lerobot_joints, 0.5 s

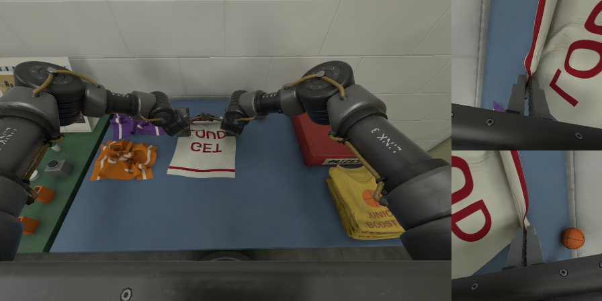R joints 86 -3 -126 68 -40 -34 70, 706 -18 837, 71 3 -70, 70 1 71, 3. L joints 86 19 -124 83 -32 -40 -121, 703 166 838, 71 -1 -70, -70 -3 -71, 7. Torso joints 744. Base. Head 0 54. Camera 123 0 1429, 58 0 -81, 0 -100 0
{"right_j1.pos": 85.8, "right_j2.pos": -3.2, "right_j3.pos": -125.5, "right_j4.pos": 67.8, "right_j5.pos": -40.2, "right_j6.pos": -34.4, "right_j7.pos": 69.7, "right_grip.pos": 3, "left_j1.pos": 86.4, "left_j2.pos": 18.6, "left_j3.pos": -123.8, "left_j4.pos": 83.3, "left_j5.pos": -31.8, "left_j6.pos": -39.9, "left_j7.pos": -120.8, "left_grip.pos": 7, "t1.pos": 743.7, "forward.pos": 0.0, "left.pos": 0.0, "turn_left.pos": 0.0, "pan.pos": -0.1, "tilt.pos": 54.4}

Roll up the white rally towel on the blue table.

{"right_j1.pos": 83.2, "right_j2.pos": -1.7, "right_j3.pos": -124.5, "right_j4.pos": 71.5, "right_j5.pos": -38.4, "right_j6.pos": -43.4, "right_j7.pos": 68.6, "right_grip.pos": 4, "left_j1.pos": 84.7, "left_j2.pos": 19.4, "left_j3.pos": -125.7, "left_j4.pos": 86.6, "left_j5.pos": -26.6, "left_j6.pos": -46.8, "left_j7.pos": -122.5, "left_grip.pos": 7, "t1.pos": 743.8, "forward.pos": 0.0, "left.pos": 0.0, "turn_left.pos": 0.0, "pan.pos": -0.1, "tilt.pos": 54.4}
